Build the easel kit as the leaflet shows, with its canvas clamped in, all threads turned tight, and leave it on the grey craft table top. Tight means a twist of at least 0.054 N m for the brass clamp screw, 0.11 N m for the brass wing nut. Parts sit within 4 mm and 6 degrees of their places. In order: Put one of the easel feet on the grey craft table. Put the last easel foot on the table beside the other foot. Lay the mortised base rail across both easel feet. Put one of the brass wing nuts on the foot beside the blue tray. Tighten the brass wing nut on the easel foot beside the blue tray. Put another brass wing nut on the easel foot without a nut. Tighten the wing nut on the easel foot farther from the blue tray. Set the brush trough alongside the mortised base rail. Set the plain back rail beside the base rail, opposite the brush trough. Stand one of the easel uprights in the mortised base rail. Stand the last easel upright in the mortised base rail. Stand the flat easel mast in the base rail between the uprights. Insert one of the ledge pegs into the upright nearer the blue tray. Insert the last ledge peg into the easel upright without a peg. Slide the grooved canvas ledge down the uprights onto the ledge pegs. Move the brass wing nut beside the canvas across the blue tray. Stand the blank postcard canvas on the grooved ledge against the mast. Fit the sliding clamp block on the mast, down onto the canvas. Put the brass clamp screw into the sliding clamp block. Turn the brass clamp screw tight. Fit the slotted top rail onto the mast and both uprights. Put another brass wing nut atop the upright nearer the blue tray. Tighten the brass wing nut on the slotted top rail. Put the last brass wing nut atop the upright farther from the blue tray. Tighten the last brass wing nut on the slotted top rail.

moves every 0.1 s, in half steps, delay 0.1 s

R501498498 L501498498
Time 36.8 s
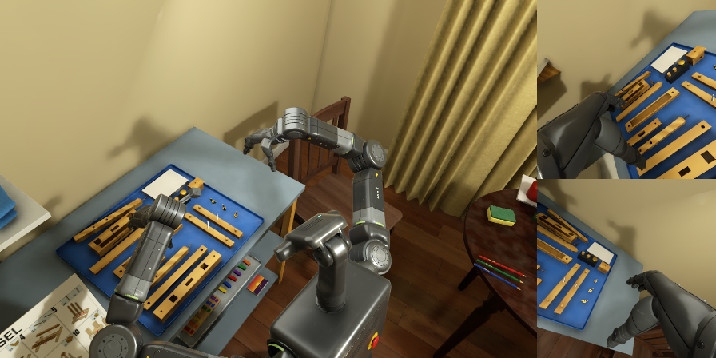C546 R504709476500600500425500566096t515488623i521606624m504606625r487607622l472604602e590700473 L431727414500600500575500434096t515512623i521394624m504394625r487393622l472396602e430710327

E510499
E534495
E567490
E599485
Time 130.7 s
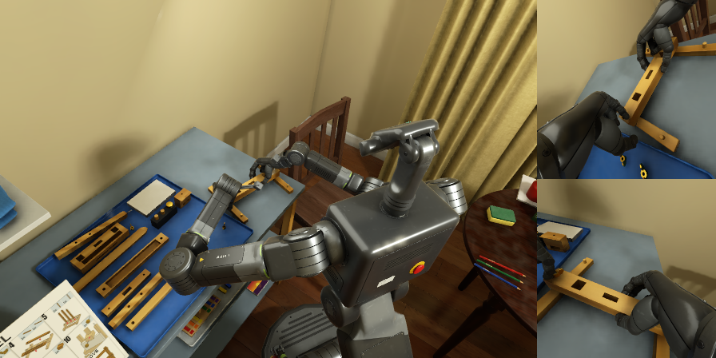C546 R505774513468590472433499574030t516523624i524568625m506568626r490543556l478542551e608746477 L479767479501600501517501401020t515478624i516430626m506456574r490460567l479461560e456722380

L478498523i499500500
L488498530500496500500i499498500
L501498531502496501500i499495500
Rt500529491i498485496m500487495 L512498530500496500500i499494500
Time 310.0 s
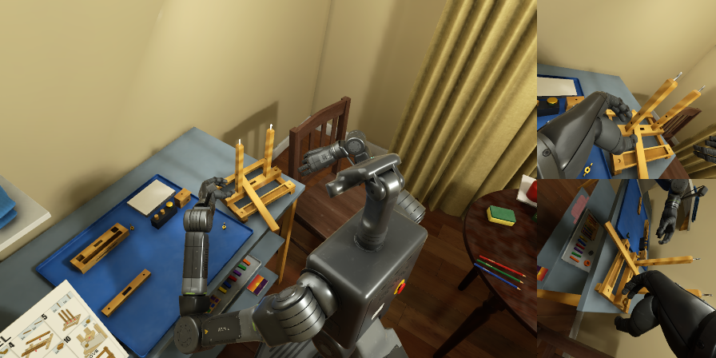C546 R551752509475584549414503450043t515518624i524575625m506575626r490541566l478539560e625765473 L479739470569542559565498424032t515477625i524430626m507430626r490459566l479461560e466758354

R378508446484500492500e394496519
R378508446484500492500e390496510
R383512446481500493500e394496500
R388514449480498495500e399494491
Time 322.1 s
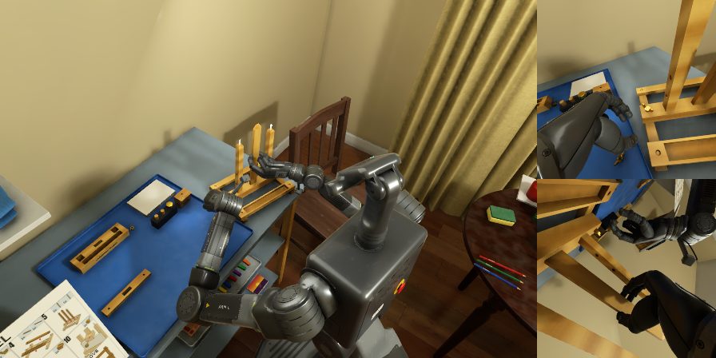C546 R502734506436487576423500436024t514527624i524566625m506566625r490543556l478542550e615774462 L475766473525591534580500440032t515477625i524430626m507430626r490459566l479461560e465752370

R501498498t504531488i497483494
hold
hold
hold
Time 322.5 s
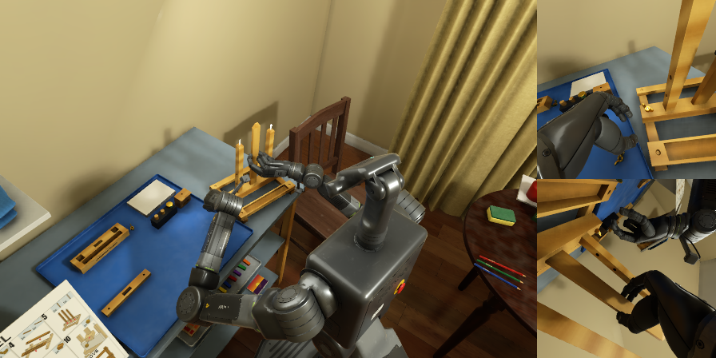C546 R502734507436488576423500436024t515527624i523566625m506566625r490543556l478542550e614774462 L475765473525591534580500440032t515477625i524430626m507430626r490459566l479461560e465752370

hold
R499510497
R499522497
R501528498
R501520498
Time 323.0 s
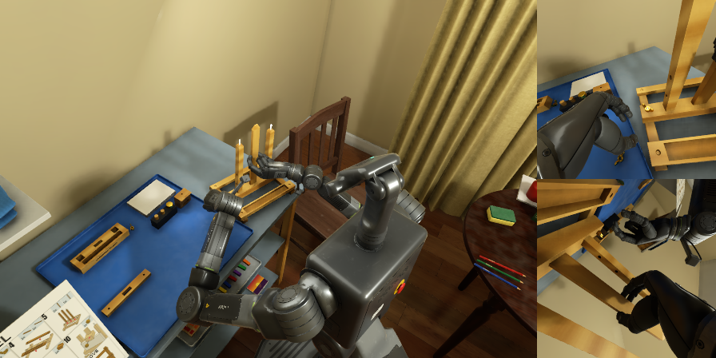C546 R502737507436489576423500436024t515527624i523566625m506566625r490543556l478542550e615774462 L475765473525591534580500440032t515477625i524430626m507430626r490459566l479461560e465752370

R501512498500498500500
hold
hold
hold
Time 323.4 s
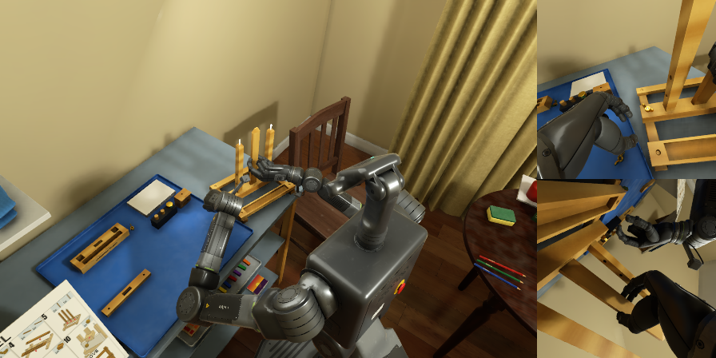C546 R502740507436488576424500435024t514527624i523566625m505566625r490543556l478542550e618774463 L475765473525591534580500440032t515477625i524430626m507430626r490459566l479461560e465752370

Rt502516496i499491498m500491497 L485496498496498502500t500498500i500502500m499501500
Rt501500500i500499500m500499500 L464492497489498507500t501490498i499505499m499505499r500500498l500499499
Rt500499500i500501500m500501500 L435488495480500513500t500497500i500503500m500503500r500501500
R502500497t500499500i500502500m500502500 L410486493474500519500t500493498i499504499m500504499r500500499
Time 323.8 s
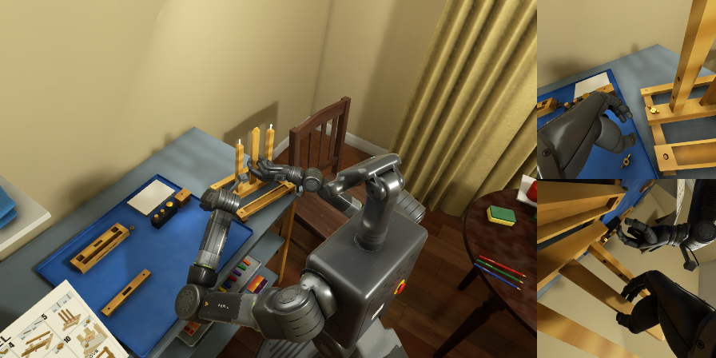C546 R502740507436488576424500435027t514525624i523566625m506566625r490543556l478542550e618774463 L470765473522593529581500441024t516471624i524433625m506433625r490459566l478461559e464750371

R506500490t500499500i500502500m500502500 L394484493469498523500t501485496i499508498m500507497r500500497l501500498
R514500481t500498500i500503500m500503500 L388482491468498525500t500502500i500499500m500500501r500500501l501501501e474436526
R527500468t501492500i500508500m500508500r500500503l500499503 L388482491466498524500i501497501m500498501r500500501e479434530
R535502458t501492500i500508500m500508500r500499504 L388482491466498524500
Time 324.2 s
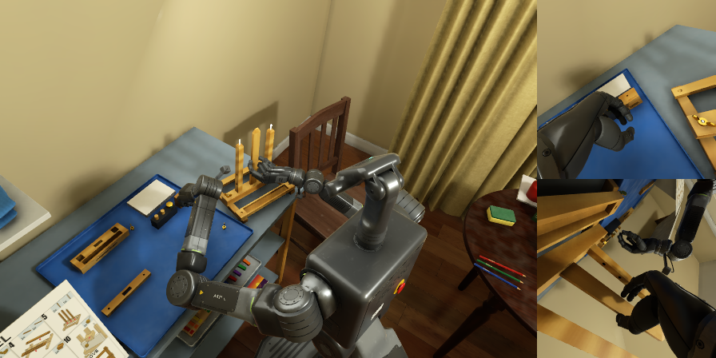C546 R504740504436489576424500435032t514523624i523570625m506570625r490543556l478542551e619774461 L448762471507599508581499442015t516466623i523436625m506436625r490460565l479461559e459740376

R533502459r500497504l501498506 L392484492468498525500
R526502469t500498500m501502500r500498505l501499503 L397486492471500524500
R513500482r500499505 L423490495477500518500
R505498492l500500502 L448492496485500512500
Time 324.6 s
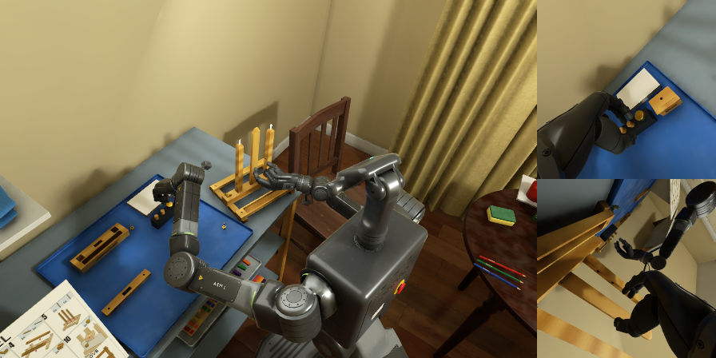C546 R510741497436489576424500435046t515516624i523577625m506577625r490540562l479540556e625776455 L426760469491599486582499442024t515473624i524434625m506434625r490460566l479461560e458728382

Rl500500503 L475494499493500507500
Rr500500502l500500502
Rl500500502
L502498497
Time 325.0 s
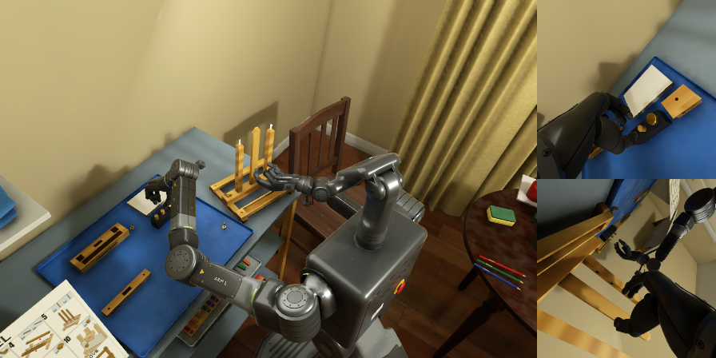C546 R510741497436489576424500435046t515516624i523577625m507577625r490540566l478540558e626776454 L421759468487597481582500442024t515473624i524434625m506434625r490460566l479461560e458725386

hold
hold
hold
hold
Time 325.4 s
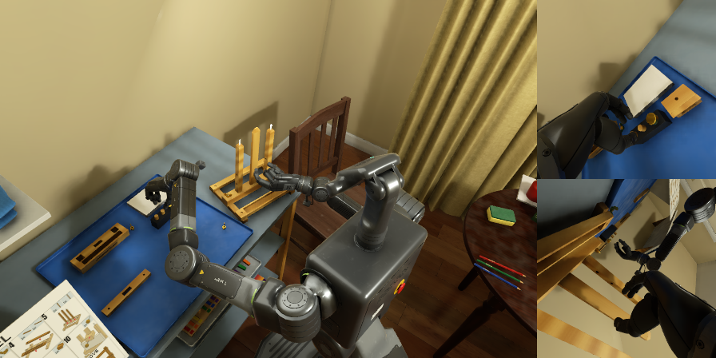C546 R510741497436488576424500435046t515516624i523577625m507577625r490540566l478540559e626776454 L421759468487597481582500442024t515473624i524434625m506434625r490460566l479461560e458725385

hold
R501498498
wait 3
L501520498500496500500
L502542497500494500500
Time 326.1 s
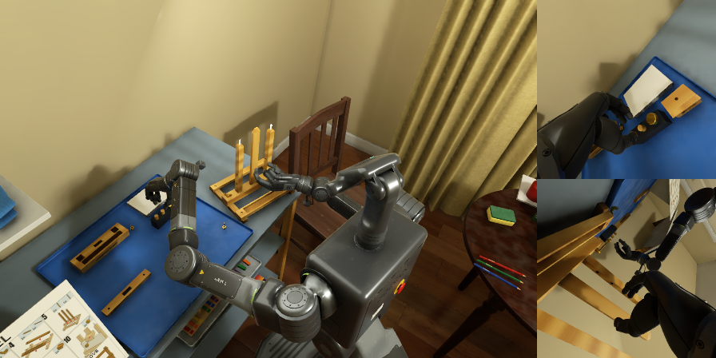C546 R510741497436488576424500435046t515516624i523577625m507577625r490540566l478540559e626776454 L421759468487597482582500442024t515473624i524434625m506434625r490460566l479461560e458725385

L502550497
L499540497
L499522497
hold
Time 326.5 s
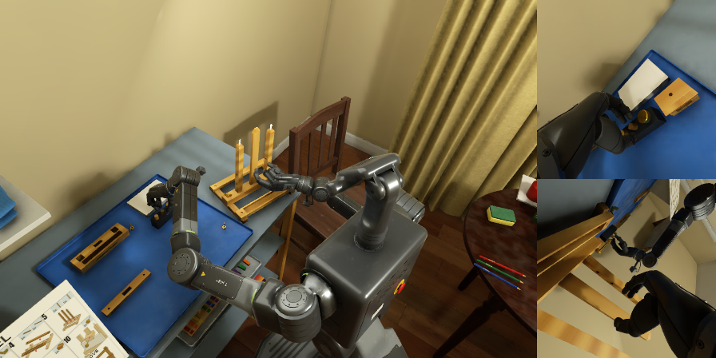C546 R510741497436489576424500435046t515516624i523577625m507577625r490540566l478540559e626776454 L421768468488597481583500445024t515473624i524434625m506434625r490460566l479461560e460729385

hold
hold
Lt500497500i500505500m500505500
hold
Lt500497500i500505500m500505500
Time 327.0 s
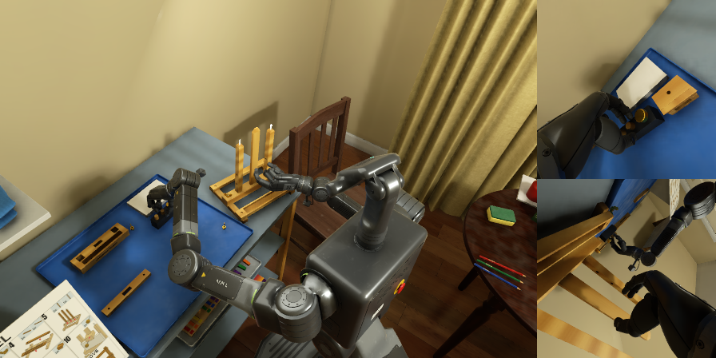C546 R510741497436488576424500435046t515516624i523577625m507577625r490540566l478540559e626776454 L421769468488597481583500445022t515472624i524435625m506435625r490460566l479461560e460730385

Lt500497501i500499500m500505500
Lm500505500
Lt500496500m500505500
Lt499494500m500505500
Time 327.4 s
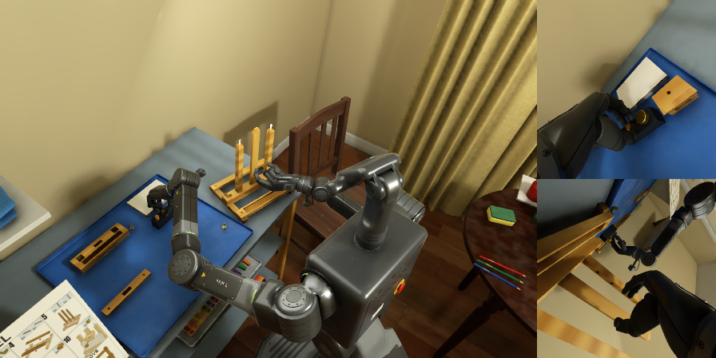C546 R510741497436488576424500435046t515516624i523577625m507577625r490540566l478540559e626776454 L421769468488597481583500445014t515469625i524437625m506442625r490460566l479461560e460730385

Lm500505500
Lt500497499i499502499m500501499
Lt501494497i499504499m500502498r500500499l500499498
Lt501493497i499507499m500503498r500500497l500500497
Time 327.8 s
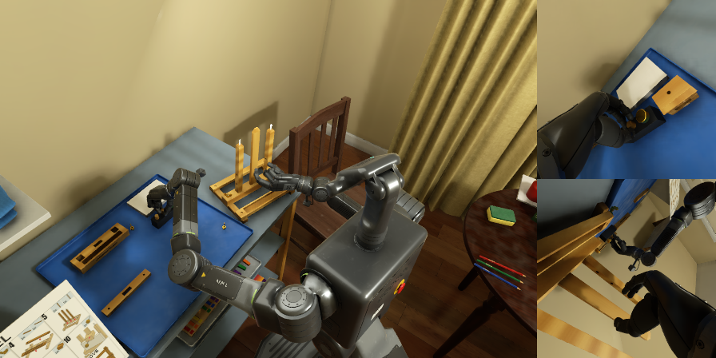C546 R510741497436488576424500435046t515516624i523577625m507577625r490540566l478540559e626776454 L421769468488597481583500445007t515464625i524436625m506447625r490460566l479461560e460730385

Lm500503499
Lt500495499r500500497l500500497
Lt501494499r500500497
Lt501492498i499505499m500502500r500500497l501499498
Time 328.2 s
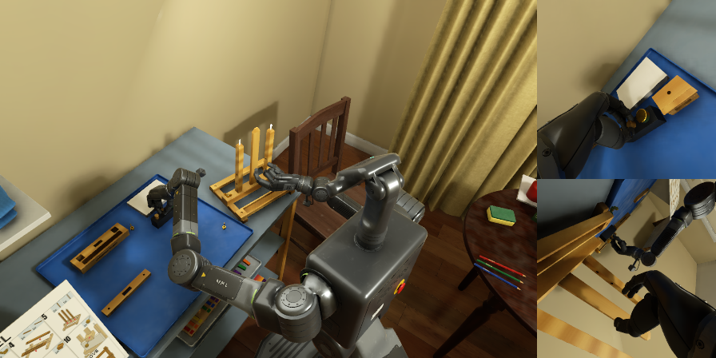C546 R510741497436488576424500435046t515516624i523577625m507577625r490540566l478540559e626776454 L421769468488597481583500445004t515462623i524439625m506449624r490460563l479461557e460730385

Lt501491497i499506498r500500497l501499498
Lr500500497l501499498
Li499507498l500500498
L501492498r499499498l500499498
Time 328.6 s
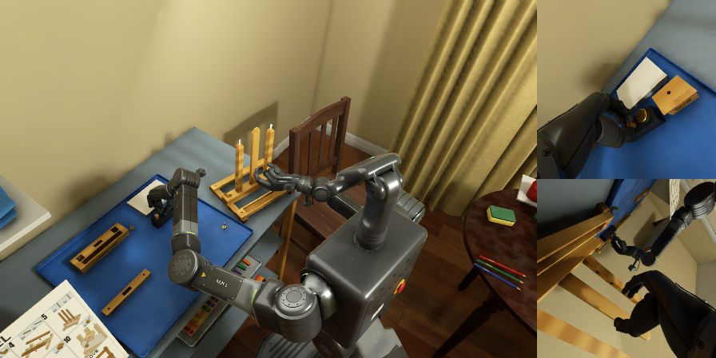C546 R510741497436488576424500435046t515516624i523577625m507577625r490540566l478540559e626776454 L421769468488597481583500445002t515462624i524439625m506450624r491460559l479460554e460730385

L501484498
L501470498
L501458498503500499500t502492498r500499499l500499499
L509446496509500494500e486480489
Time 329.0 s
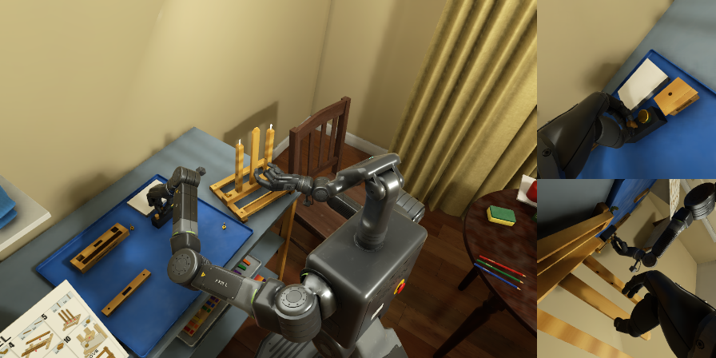C546 R510741497436488576424500435046t515516624i523577625m507577625r490540566l478540559e626776454 L421767468488597481583500444002t514461623i524439626m506450624r490459557l479459552e460729385

L518444494517502484500
L533452492530506474500i499508498m500502499r500498499
L545468495541508464500
L558484501548510457500t503491497
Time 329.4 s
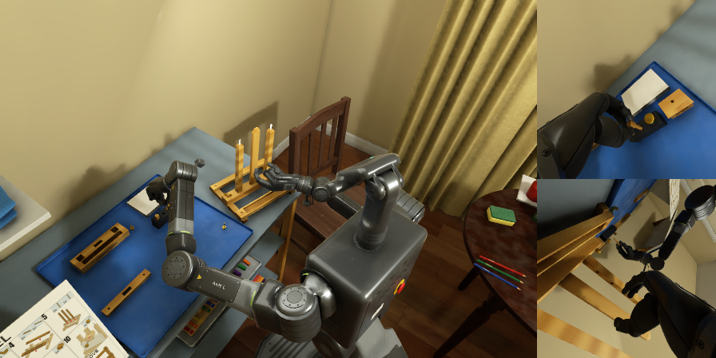C546 R510741497436488576424500435046t515516624i523577625m507577625r490540566l478540559e626776454 L425757468497600493582499443002t514461624i524439626m506450624r490458556l478458551e456727381

L565498510552510455500t503489497i498509497m499503499
L569510517552510455500t503488496
L572514521552510455500i498510496m500504498
L575514523552510455500t503487496i498511496m500504498e528570459
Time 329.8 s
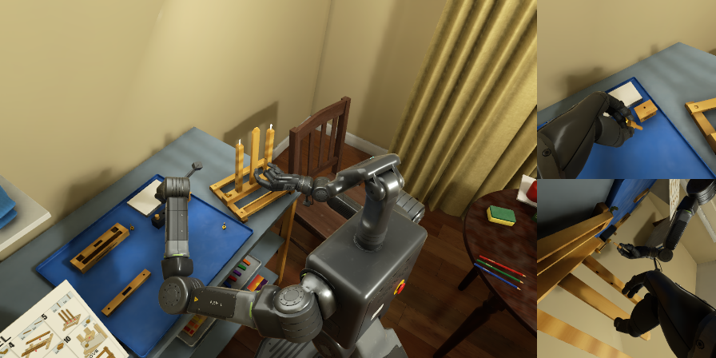C546 R510741497436488576424500435046t515516624i523577625m507577625r490540566l478540559e626776454 L438756471527593526577496436001t515461624i524439626m506451624r490457556l478458551e456738370

L577514524551510452500
L577514524551512452500
L578516525552512455500
L578516525548510457500
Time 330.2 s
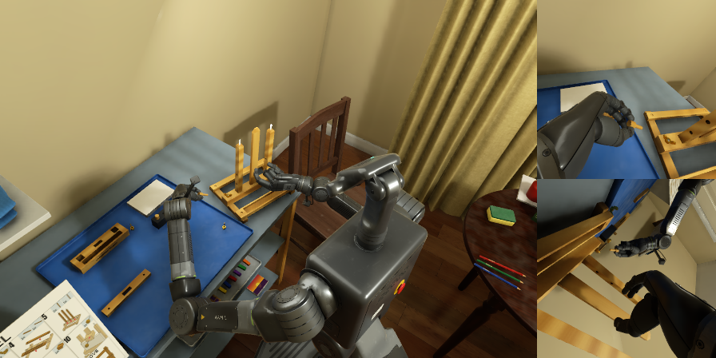C546 R510741497436488576424500435046t515516624i523577625m507577625r490540566l478540559e626776454 L455758477556565551570495429000t514461624i525440626m506452624r490457556l478458551e463753363

L577518527544508459500t504487495
L566514527534504467500t504489496i497510497m500502499
L554512527524502477500t504492497i497509497m500501499
L535504519512502489500
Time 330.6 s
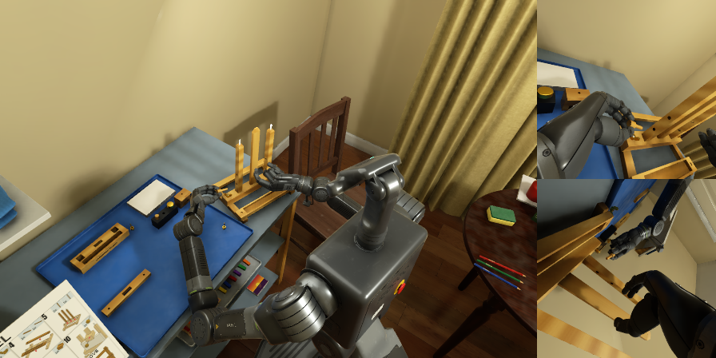C546 R510741497436489576424500435046t515516624i523577625m507577625r490540566l478540559e626776454 L470760483572530562565499424000t515461624i525439626m506452624r490457556l478458551e476766363

L521502511
L508498505
L504498500
hold
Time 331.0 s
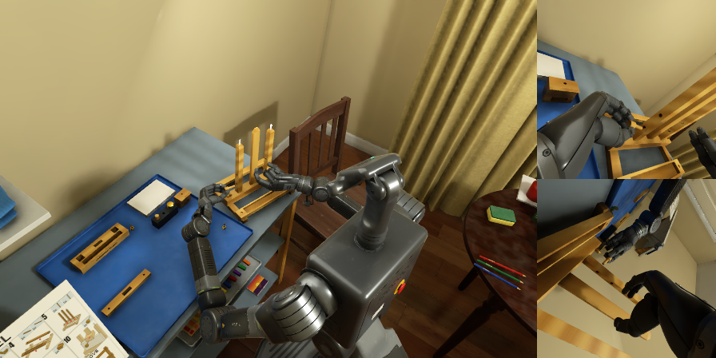C546 R510741497436488576424500435046t515516624i523577625m507577625r490540566l478540559e626776454 L475761486574522563565499424001t515462624i524439626m506452623r490457556l478458551e480768365

hold
hold
L503502499505496496500
L507504500510490492500
L511506502512486489500
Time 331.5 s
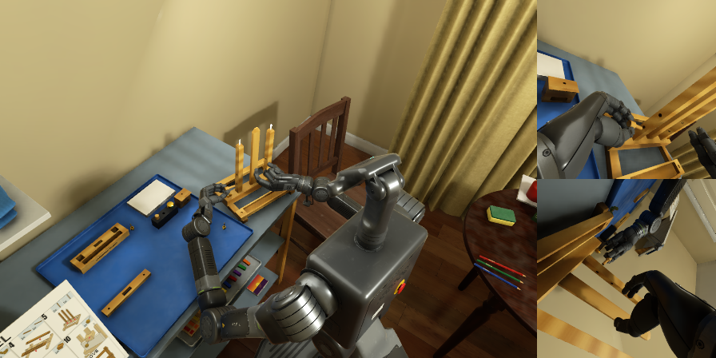C546 R510741497436488576424500435046t515516624i523577625m507577625r490540566l478540559e626776454 L475760486574522563565499424001t515462624i524439626m506452623r490457556l478458551e481769365

L511504502512486489500
hold
hold
hold
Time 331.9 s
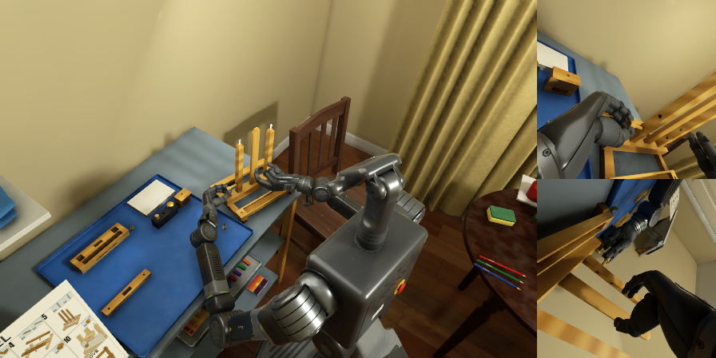C546 R510741497436488576424500435046t515516624i523577625m507577625r490540566l478540559e626776454 L477761487570512571571500430001t515462624i524439626m506452623r490457556l478458551e487773364

hold
hold
L506498501501500498500
L511498505
hold
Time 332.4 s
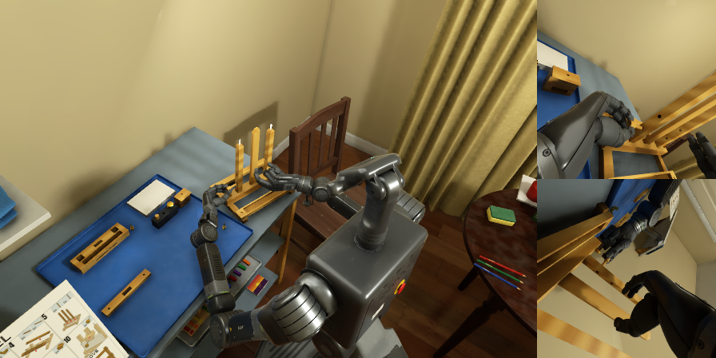C546 R510741497436488576424500435046t515516624i523577625m507577625r490540566l478540559e626776454 L478761488570511571571500430001t515462624i524439626m506452623r490457556l478458551e487773364

L503498502
hold
hold
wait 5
L507498504e494496501
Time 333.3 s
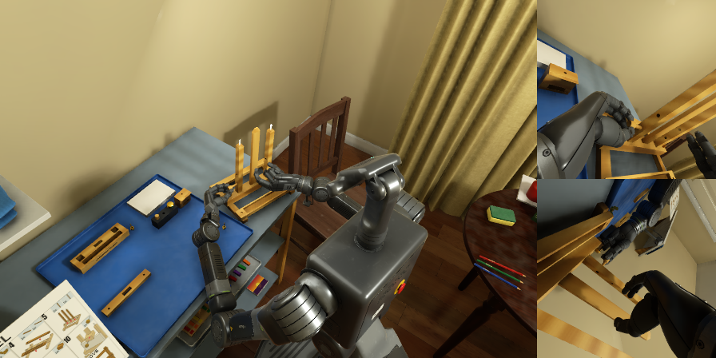C546 R510741497436488576424500435046t515516624i523577625m507577625r490540566l478540559e626776454 L478761488570511571571500430001t515462624i524439626m506452623r490457556l478458551e488773365

L514498511e491494504
L519498514e491494506
L519500514e493494507
L514498511e492494505
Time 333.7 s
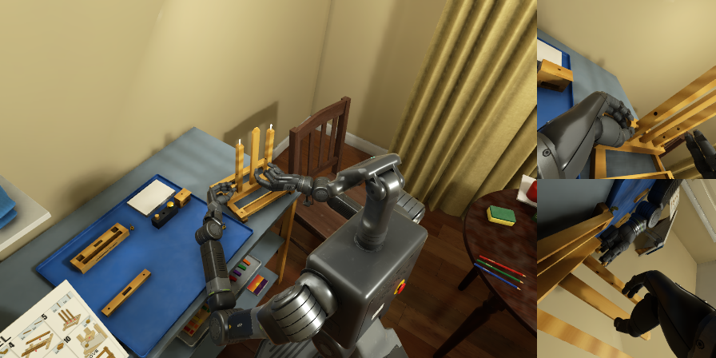C546 R510741497436488576424500435046t515516624i523577625m507577625r490540566l478540559e626776454 L481762491570511571571500430001t515462624i524439626m506452623r490457556l478458551e486772365

L509498508e491494504
Le494496501
L504498500
hold
